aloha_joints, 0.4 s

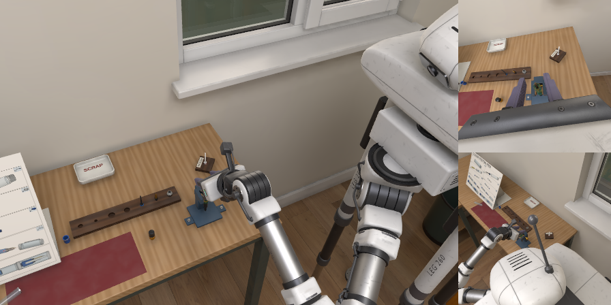R joints -48 74 70 137 92 64 -6, 580 -260 164, 12 -78 -62, -99 -16 0, 36. Torso joints 533. Base. Camera 853 354 931, -34 -62 -71, -90 43 5
[-0.830, 1.289, 1.217, 2.384, 1.601, 1.113, -0.105, 0.33, 0.533, 0.000, 0.000, 0.000]

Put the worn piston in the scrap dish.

[-0.839, 1.274, 1.242, 2.389, 1.621, 1.105, -0.095, 0.00, 0.533, 0.000, 0.000, 0.000]
